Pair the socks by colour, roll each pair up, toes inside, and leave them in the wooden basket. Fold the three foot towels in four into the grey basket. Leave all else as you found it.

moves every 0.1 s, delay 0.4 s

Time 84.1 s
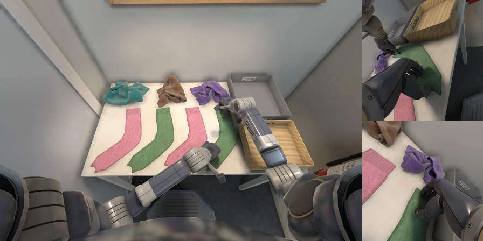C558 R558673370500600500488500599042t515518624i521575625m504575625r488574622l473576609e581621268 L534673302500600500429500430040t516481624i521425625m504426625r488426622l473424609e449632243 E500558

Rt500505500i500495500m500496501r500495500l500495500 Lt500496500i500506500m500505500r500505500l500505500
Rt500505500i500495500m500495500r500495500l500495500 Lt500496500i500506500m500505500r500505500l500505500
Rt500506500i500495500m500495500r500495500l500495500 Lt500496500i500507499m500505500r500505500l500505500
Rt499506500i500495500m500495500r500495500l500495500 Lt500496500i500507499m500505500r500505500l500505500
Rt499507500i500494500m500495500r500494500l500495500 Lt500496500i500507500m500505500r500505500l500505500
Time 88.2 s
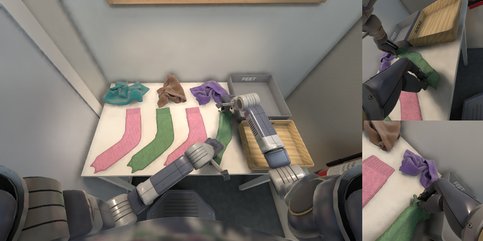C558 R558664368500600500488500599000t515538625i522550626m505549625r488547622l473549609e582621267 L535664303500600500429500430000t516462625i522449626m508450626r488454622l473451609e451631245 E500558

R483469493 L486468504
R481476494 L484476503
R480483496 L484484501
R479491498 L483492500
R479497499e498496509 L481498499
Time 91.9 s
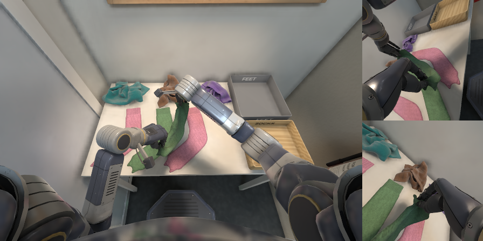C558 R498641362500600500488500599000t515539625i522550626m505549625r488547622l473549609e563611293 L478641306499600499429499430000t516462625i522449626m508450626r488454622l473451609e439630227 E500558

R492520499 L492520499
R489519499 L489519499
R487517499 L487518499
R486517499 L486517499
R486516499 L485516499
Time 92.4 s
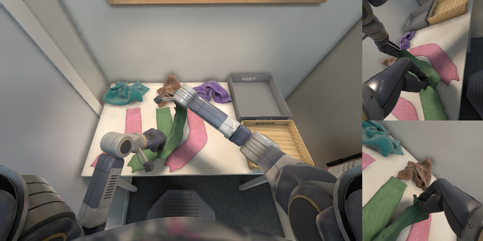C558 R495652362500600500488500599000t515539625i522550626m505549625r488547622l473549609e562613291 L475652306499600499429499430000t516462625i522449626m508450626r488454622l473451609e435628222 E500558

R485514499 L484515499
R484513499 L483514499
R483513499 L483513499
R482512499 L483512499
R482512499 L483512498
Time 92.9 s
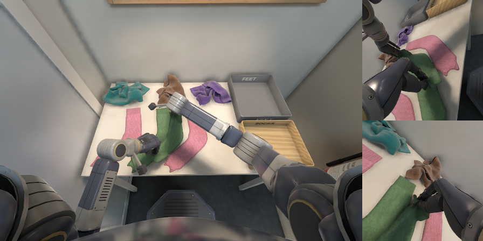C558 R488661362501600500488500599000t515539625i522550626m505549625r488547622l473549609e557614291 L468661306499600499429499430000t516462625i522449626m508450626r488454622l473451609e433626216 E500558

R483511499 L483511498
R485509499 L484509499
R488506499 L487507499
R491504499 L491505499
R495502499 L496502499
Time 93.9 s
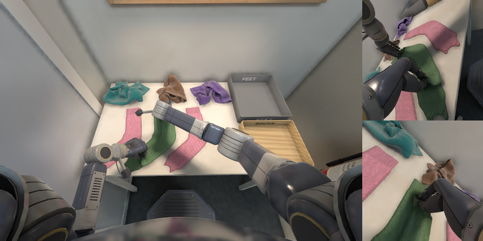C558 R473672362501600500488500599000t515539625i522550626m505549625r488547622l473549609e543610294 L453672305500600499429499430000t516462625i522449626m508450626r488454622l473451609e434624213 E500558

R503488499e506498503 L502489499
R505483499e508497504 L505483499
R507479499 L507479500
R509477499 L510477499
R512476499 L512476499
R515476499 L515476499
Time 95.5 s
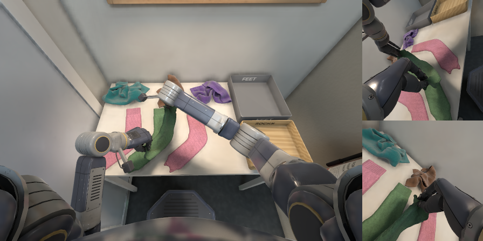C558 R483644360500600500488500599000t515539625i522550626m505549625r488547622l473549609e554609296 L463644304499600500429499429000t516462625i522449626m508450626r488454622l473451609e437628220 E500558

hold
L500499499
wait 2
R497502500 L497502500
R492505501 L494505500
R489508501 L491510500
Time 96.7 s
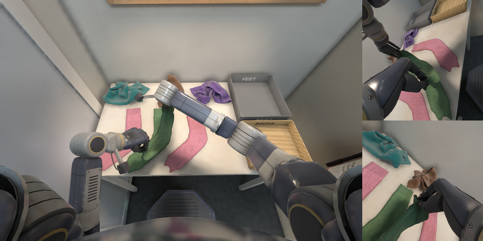C558 R479644360500600500488500599000t515539625i522550626m505549625r488547622l473549609e552608297 L460645303499600499429499429000t516462625i522449626m508450626r488454622l473451609e437627219 E500558

R490518499 L490518499
R488517499 L488517499
R488516499 L488516499
R489516499 L488516499
R489517499 L488517499
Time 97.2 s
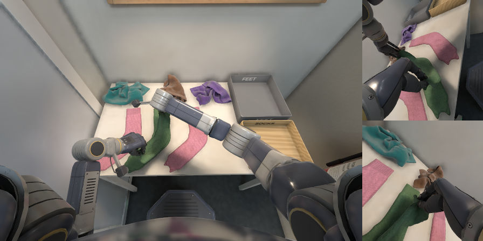C558 R474655360501600500488500599000t515539625i522550626m505549625r488547622l473549609e547609296 L455655303499600499429499430000t516462625i522449626m508450626r488454622l473451609e434625214 E500558

R489517499 L489517498
R490517499 L491517498
R492515499 L493516499
R495512499 L495512499
R497509499 L496508499
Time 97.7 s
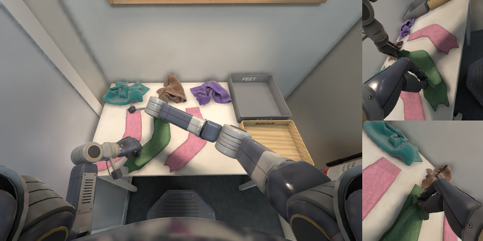C558 R468663360501600500488500599000t515539625i522550626m505549625r488547622l473549609e541608296 L448663303500600499429499430000t516462625i522449626m508450626r488454622l473451609e434624212 E500558

L498504499
hold
R501499499
R501500499
hold
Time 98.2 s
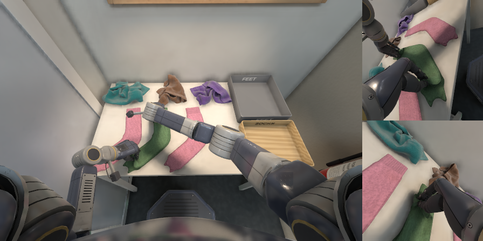C558 R463672360501600500488500599000t515539625i522550626m505549625r488547622l473549609e535608295 L444671302499600499429499430000t516462625i522449626m508450626r488454622l473451609e435624211 E500558

hold
hold
hold
L501500499
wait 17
R501499500t504533484i497482492m500494497r499503500l499503501 Lt504466483i497519491m497510494r499497500l499497500
R501500501t501510495i499503500m499511501r499514502l496516502 L500499498t501488494i499500499m497496498r499486502l497487502
R500500502t500481500i500527502m499525502r498531501l498530501 L499500498t499516500i500478502m498477501r498469502l498474501
R500499502t500469500i500532500m499529501r499528500l500530499 L499500498t500525500i500473499m498473501r499473500l500474500
R500499503t500468500i499527498m500519499r501518499l502518499 L499500497t500528500i499475498m499480499r501484498
R500499503t500484499i499514497m500513498r502510498l502510498 L499499497t500514500i499488498m499489499r502493498l502491498
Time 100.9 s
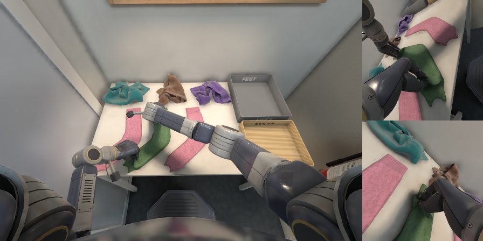C558 R463672360500600500488500599000t515539625i522550626m505550625r487549622l472551610e535608295 L444671303499600499429499430000t515461625i522449626m506450626r487452622l472449610e435624211 E500558

R500499502i500505499m500507500r501506499l502505499 L499499497t500504500i500497500
R501500502 L499499497m500498500l501497499
R501500503m500501500r500502500 L499500497i500501500
R500499503 L498500497
R500499503 L498500497
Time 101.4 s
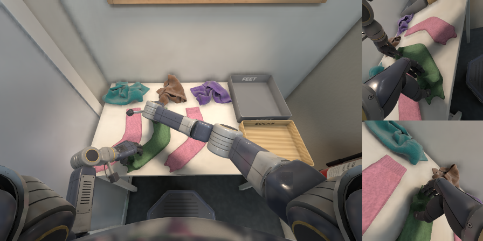C558 R463672362500600500488500599057t515509624i521583626m504580625r487581622l471584610e534607296 L443672302499600499429499429050t515486624i521420625m504423625r487422622l471421610e434623210 E500558

R501499504 L499500497
R501499503 L499500497
R501500503 L499499497
R500500503 L499499497
R500499503 L499499497
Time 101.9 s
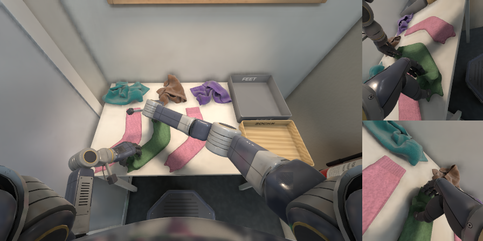C558 R463672364500600500488500599061t515508624i521585625m504584625r487585622l473587609e532605296 L442672300499600499429499430050t515486625i521421625m504421625r488420622l472418609e434623209 E500558

R500499502 L499500497
R500499502 L499500498
R501499502 L499500498
R501499502
hold
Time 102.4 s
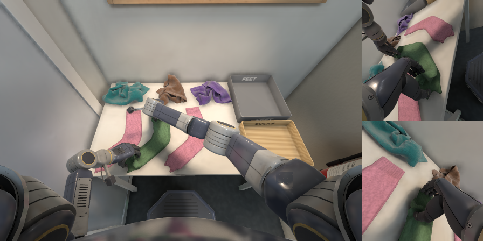C558 R463672366500600500488500599061t515508624i521585625m504584625r487585622l473587609e530604297 L441672299500600499429499429050t515486625i521421625m504421625r488420622l472418609e434622208 E500558

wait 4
R502500499
hold
R502499499
hold
hold
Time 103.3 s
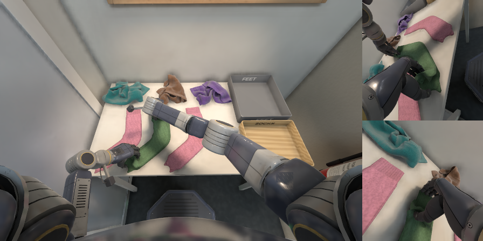C558 R462672368500600500488500599061t515508624i521585625m504584625r487585622l473587609e529603297 L440672299499600499429499429050t515486625i521421625m504421625r488420622l472418609e434622208 E500558

hold
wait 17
R501491497e505498504 L502491500
R501482495 L503482501
R502479494 L504479502
R502481494 L505481502
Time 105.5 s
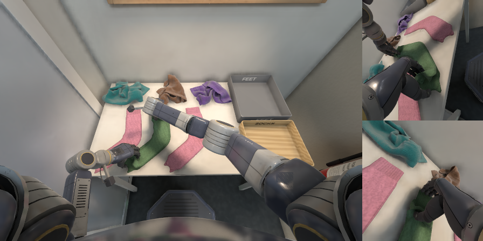C558 R463672368500600500488500599061t515508624i521585625m504584625r487585622l473587609e530603297 L440672299499600499429499429050t515486625i521421625m504421625r488420622l472418609e434622208 E500558

R501488496 L503488501
L501496500
hold
hold
hold
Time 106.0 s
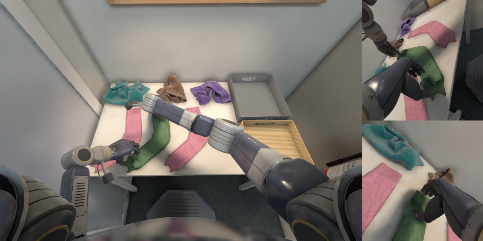C558 R463664365500600500488500599061t515508624i521585625m504584625r487585622l473587609e534603299 L442663300499600500429499430050t515486625i521421625m504421625r488420622l472418609e434623209 E500558

hold
hold
L502499499
hold
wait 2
R502499497502500500500t500507500i500495500m500495500r500495500l500496500 L501501499t500504500i500496500m500496500r500496500l500496500
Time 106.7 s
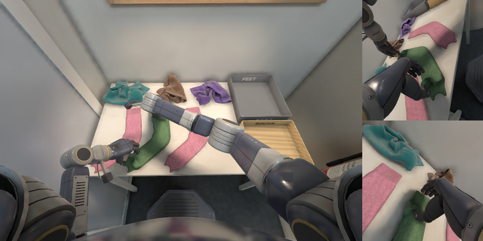C558 R463663365500600500488500599061t515508624i521585625m504584625r487585622l473587609e534603299 L442663300499600499429499429050t515486625i521421625m504421625r488420622l472418609e435623210 E500558

R503499493503500500500 L501504499
R505500490505500501500i500495500m500495500r500495500l500497500 L501506498
R506500487506500501500t500504500i500495500m500495500r500495500l500497500 L501507497
R506500485506500501500t500504500i500495500m500495500r500495500l500497500 L502508497
R506500485507500501500i500495500m500495500r500495500l500497500 L502509497
R506501484507500501500t500503500i500495500m500495500r500494500l500497500 L502509498
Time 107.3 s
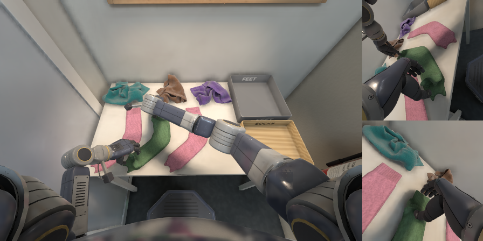C558 R463663365500600502488498599055t515512624i521582625m504582625r487582622l473584610e536605298 L442664300500600499429499430054t515488625i521419625m504418625r488418622l472415609e435623210 E500558

R506501484507500501500t500503500i500495500m500495500r500494500l500497500 L502509498
R506501486507500500500t500503500i500495500m500495500r500494500l500497500 L502509498
R505500487507500500500t500503500i500495500m500495500r500494500l500497500 L501508498
R504500489505500501500t500503500i500495500m500495500r500494500l500497500 L501506498
R503500491503500501500t500503500i500495500m500495500r500494500l500496500e506503496 L501504498
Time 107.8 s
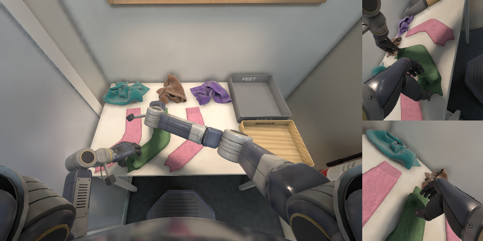C558 R466664357498599515488485598039t515518624i521573625m504573625r487573622l473579610e543612293 L442669299499600499429499429058t515490625i521417625m504417625r488416622l472414609e434622208 E500558

Rt500504500i500495500m500495500r500494500l500496500 L501502498
Ri500495500m500495500r500494500l500496500
R500500499t500504500i500495500m500495500r500494500l500496500
Rt500504500i500495500m500495500r500494500l500495500
Rt500504500i500495500m500495500r500494500l500495500
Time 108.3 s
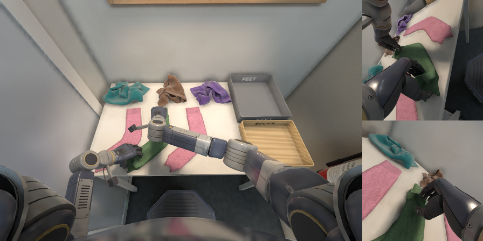C558 R468664352497597525489475596027t515523624i521565625m504565625r487564622l472574610e548617288 L443673299499600500429499429058t515490625i521417625m504417625r488416622l472414609e434622207 E500558

R501499499t500504500i500494500m500495500r500495499l500494500
Rt500504500i500494500m500495500l500494500
Rt499504500i500494500m500495500l500494500 Lt500495499i500505500m500505500r500505500l500506500
R501500499t499504500r500499500l500494500 Lt500495500
R501501499t500504500l501494500 L501501499t500495500i500505500m500505500r500505500l500506500
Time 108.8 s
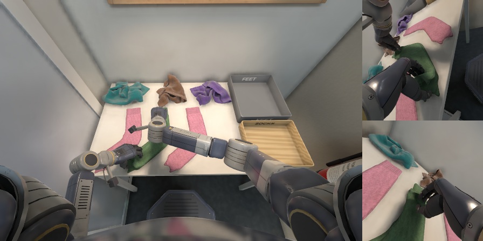C558 R468664351497597525489475596014t515528624i521558626m504557625r487554622l472567610e548617288 L443673299500600500429500429058t515490625i521417625m504417625r488416622l472414609e434622207 E500558

R501502498t500505500l501494500 Lt500495500i500505500m500505500r500505500l500506500
R501502498t500505500 Li500505500r500505500l500506500
R501503498t500505500 L500501499t500496500i500505500m500505500r500505500l500506500
R501503498t500505500 L501501500t500496500i500505500m500504500r500506500l500506500
R501503498t500503500 Lt500496500i500505500m500504500r500506500l500506500
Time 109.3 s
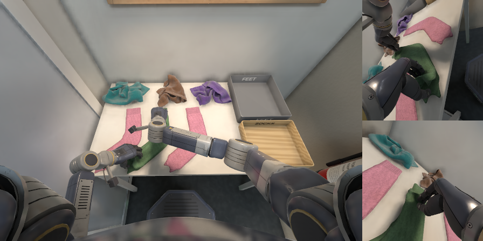C558 R468664351497597525489475596002t515534624i521551626m504551625r487551621l472558610e548617288 L443673299500600500429500429050t515486624i521420625m504420625r488421622l472420609e434622207 E500558

R501502498t501511496i499494497m500497498 Lt500496500i500505500m500504500r500506500l500505500
R501502498t503523490i498484493m501492497r500496500l500496500 L500501499t500496500i500505500m500504500r500506500l500505500
R501502498t505533482i497478489m501490495 Lt500496500i500505500m500504500r500506500l500505500
R501503498t505532482m501490495 L501501499t500496500i500505500m500504500r500506500l501505500
R501503498t505530483 Lt500496500i500505500m500504500r500506500l501505500
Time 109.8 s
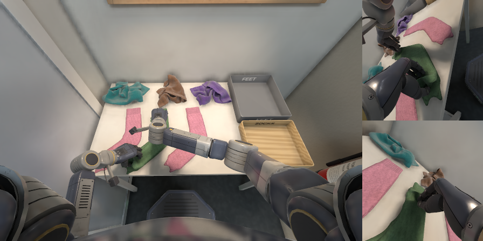C558 R468666351497597525489475596000t515540625i521551626m504550625r487551621l473553610e548617287 L443673299500600500429500429037t515479624i521427625m504427625r488430622l472430609e434622207 E500558

R501502498 L501501500t500495500i500505500m500504501r500506500l500505500
R501502498m500491495 Lt500495500i500505500m500504501r500506500l500505500
R501503498 Lt500495500i500506500m500505500r500506500l500505500
R501503498 L500501499t499495500i500506500m500505500r500506499l500505500
R501503498 Lt499495500i500506500m500505500r500506499l500505500
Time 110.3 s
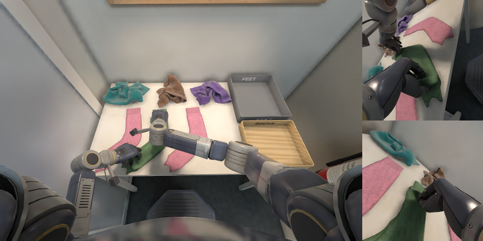C558 R469668350497597525489475596000t514546622i522549625m505548625r487547621l473549610e548618286 L444673299500600500429500429025t515474624i521434626m504433625r488439622l473438609e434622208 E500558

R501503498 L501501499t500495500i500507500m500505500r500506500l500505500
R501502498 Lt500495500i500507500m500505500l500505500
R501502498 Lt500495500i500507499m500505500
R501502498 L500501499t500494500i500508498m500505500
Lt500492500i500507498m500506500
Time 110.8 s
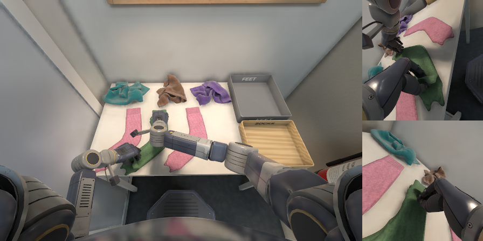C558 R469670350497597525489475596000t514547622i522549625m504548625r487547621l473549610e548618285 L444673300500600500429500429010t515466625i521441626m504440625r488449621l472446609e434622208 E500558

Lt500495499i500503499m500506499
Lt500496498m500505499
L500502499t501482494i499509497m501505497
Lt503469488i498516494m501508496
Lt505457479i497523490m501511494
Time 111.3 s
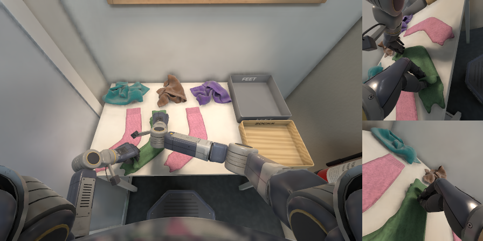C558 R469671349497597525489475596000t514547622i522549625m504548625r487547621l473549610e548619285 L444673300500600500429500429002t515464626i521447626m504446626r488453622l472451609e434622208 E500558

Lt505457478i498523489
hold
R500499500
hold
Li498524489
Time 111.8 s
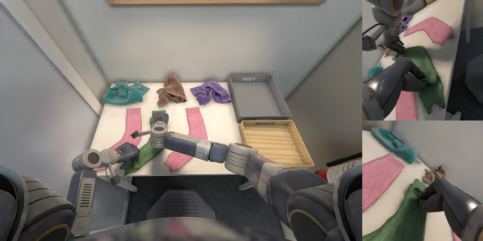C558 R469671349497597525489475596000t514547622i522549625m504548625r487547621l473549610e548619285 L444673300500600500429500429000t515462626i521448626m504448626r488453622l472451609e434622208 E500558

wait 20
R498501500
R495502501
R493502503
R492502504
R494501506
R497500508
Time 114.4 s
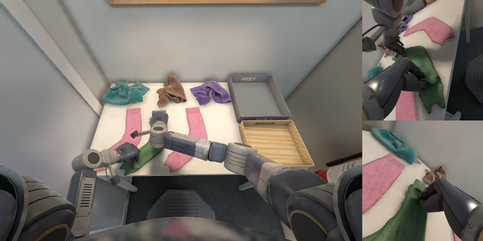C558 R468671349497597525489475596000t514547622i522549625m504548625r487547621l473549610e548618285 L444673300500600500429500429000t515462626i521447626m504448626r488453622l472451609e434622208 E500558

R499500510
R499499512
R499499513
R500500514
R500499514501500500500
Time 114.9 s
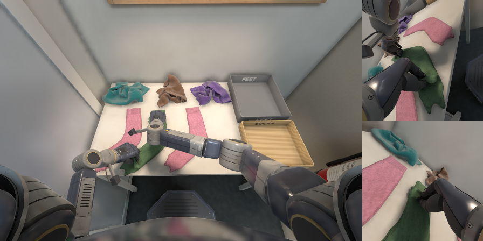C558 R465672352497597525489475596000t514547622i522549625m504548625r487547621l473549610e544616288 L444673300500600500429500429000t515462626i521447626m504448626r488453622l472451609e434622208 E500558

R500499514
R500500514
R500500513
R500499513
R500499514
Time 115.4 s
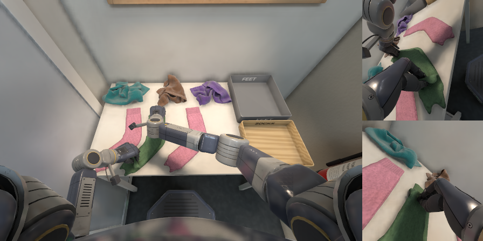C558 R464672361497597526489474596000t514547622i522549625m504548625r487547621l473549610e540613291 L444673300500600500429500429000t515462626i521447626m504448626r488453622l472451609e434622208 E500558

R500500513
R499500512
R499500511
R500499510
R500499508
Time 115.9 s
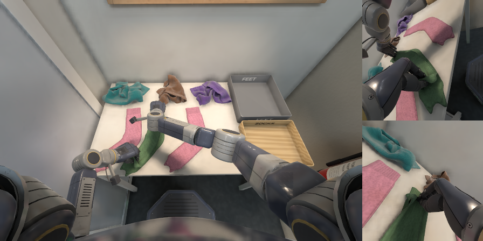C558 R464672368497597526489474596000t514547622i522549625m504548624r487547621l473549610e537610293 L444673300500600500429500429000t515462626i521447626m504448626r488453622l472451609e434622208 E500558

R501499506
hold
hold
R500499499
hold
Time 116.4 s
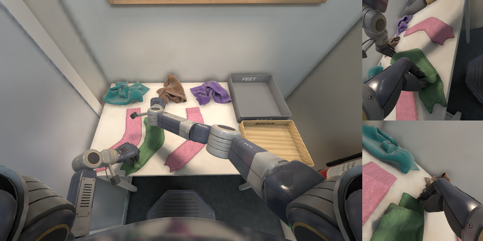C558 R463673374497597526489474596000t514547622i522549625m504548625r487547621l473549610e532607295 L444673300500600500429500429000t515462626i521447627m504448626r488453622l472451609e434622208 E500558

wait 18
Lt505461480i498523490m501511495l500499500
Lt503474488i499513494m500504496r500495500l499495500
Lt501494496i500498499m500496498r500494499l500491501
Lt500505499i500493499m500492500r500490500l501491500
Lt500507500i500493499m500493501r500492500l500493500
Lt500507500i500493499m500494501r500493500l500494500
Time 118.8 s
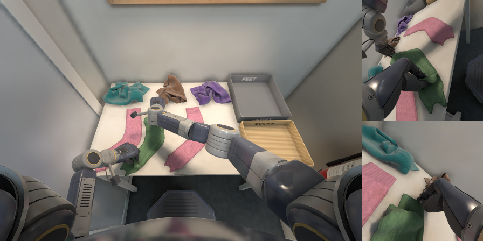C558 R463672375497597526489474596000t514547622i522549625m504548625r487547621l473549610e532606295 L444673300500600500429500429000t515462626i521447626m504448626r488453622l472451609e434622208 E500558

Lt500503500r500496500l500496500
Lt501500500i500496500m500496501
Lt500499500i500494501l501500500
Lt500494499i500499500m500500501r500503500l500503500
Lt501490498i500503500m500502500
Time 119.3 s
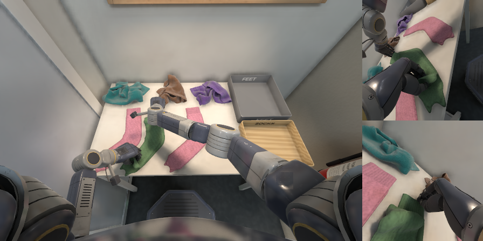C558 R463672375497597526489474596000t514547622i522549625m504548625r487547621l473549610e532606295 L444673300500600500429499429012t515467624i521440624m504440625r488441621l472438610e434622208 E500558

Lt501487496i500506499m500503499
Ll500501500
Lt500497499i500502500r500502500l500502500
Lt500501500i500501500m500501500
Lt500502501i500500501m500500501
Lt500503501i500499500
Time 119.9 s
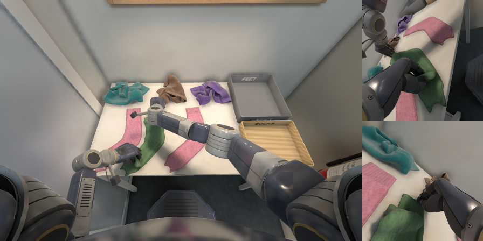C558 R463672375497597526489474596000t514547622i522549625m504548625r487547621l473549610e532606295 L444673300500600500429499429001t516457622i521440624m504441624r488442621l472440609e434622208 E500558

Lt500503501
R501499499t506527484i496481490 Li500499500r500501500l500501500
R503493498t504520489i497486493m501497497r500505501l498504501e507499504 L500499499t500504501i500498501m500498500r500498500l500499500
R505484498t502495500i499505500m500511501r499518502l496515502 L500497499t500509501i500494501m500494500r500492501l500492500
R508475497t501475503i500525502m499525502r499525501l499526500 L501494499t500514501i500491501m500490501r500491500l500490500
R512470495t501471503i501526500m500525501r500523500l502526499 L501491500500499500500t500512500i500492500m500490500r500488500l499488500
R517470493499500500500t500474502i499517500m500516500r501513499 L501490499i500495500m500494500l501492500
R521475491498500500500i499510499m501510499r501509499l502508499 L501490499l501495500
R526480490497500500500 L501491499500499500500r500498500
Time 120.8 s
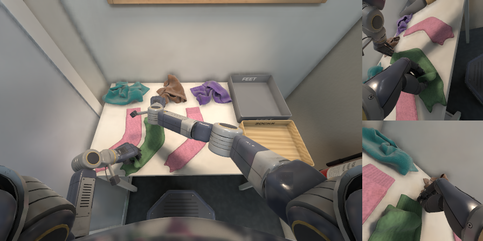C558 R464669374497597526489474596000t514546622i522551626m504551624r487553622l470555611e535606297 L444673300500600499429499430011t515465624i521438625m504439625r488442622l472440609e434622208 E500558

R530483489496500499500 L501491499
R534485487496500499500m500501500e530507492 L500492498500499500500
R538486485496500499500e532508489 L500493499
R541487484496500500500e531510484 L500495499
R542489484496500500500 L500496498500499500500
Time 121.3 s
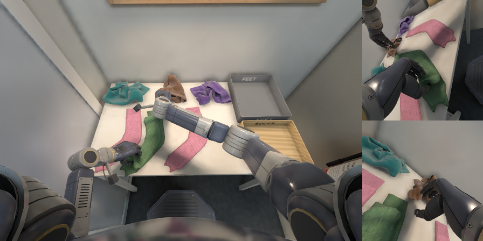C558 R472656371497597524489476596047t515515625i521577626m504577625r487578622l472581610e549610296 L444668300500600499430499429031t515476624i521430625m504430625r488430622l473428609e434622208 E500558

R544490484496500499500 L500497498
R544491483496500499500 L499499498
R543492483496500499500e523508475 L498500497501500500500
R542494483496500499500e521507476 L498500496
R541495484496501500500e517507475 L497500495501500499500
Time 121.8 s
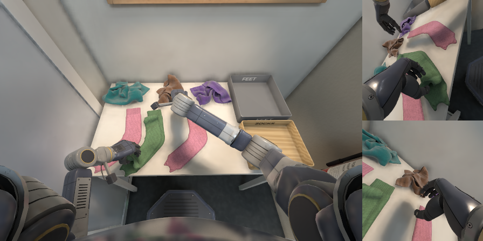C558 R495648363498599517488483598050t515514625i521579626m504579625r487580622l473582610e565616287 L444665299500600499431499427032t515477624i521430625m504430625r488429622l473427609e434622208 E500558

R540495484496502500500 L496500495
R539495484497503499500 L495499494
R538496484497503499500 L495499494
R538496484497503500500e506505475 L494500493501500499500e496495493
R539497483497503500500e505504475 L494500492
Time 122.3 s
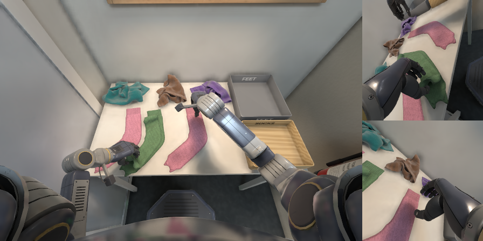C558 R516644355499599510488490599050t515514625i521579626m504579625r487580622l473582610e577621273 L443664299500600500431500427032t515477624i521430625m504430625r488429622l473427609e434621206 E500558

R538498484497503499500 L494500492
R535498485497503499500 L494500493
R528498487497503500500 L495500494
R521499490498502500500 L496501495501500500500
R513500494 L497500496
